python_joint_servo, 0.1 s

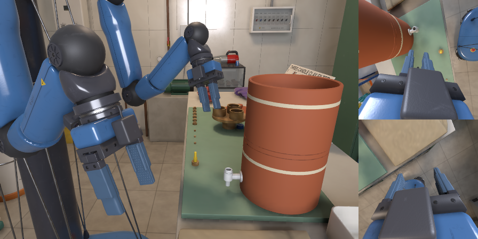R joints 15 -2 136 2 -114 -9, 427 -302 989, 34 -6 -94, -9 -100 3, 75. L joints -8 6 131 19 -113 -85, 468 95 1021, 32 -35 -88, -90 17 -39, 24. Torso joints 705. Base. Camera 610 -586 1223, -32 89 -33, 94 33 -1
right.servo_j([0.265, -0.032, 2.368, 0.038, -1.984, -0.160])
right.gripper.move(0.075)
left.servo_j([-0.133, 0.106, 2.278, 0.339, -1.973, -1.486])
left.gripper.move(0.024)
torso.move(0.705)
base.move(0.000, 0.000, 0.000)

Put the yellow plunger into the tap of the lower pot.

left.servo_j([-0.133, 0.062, 2.208, 0.331, -1.981, -1.405])
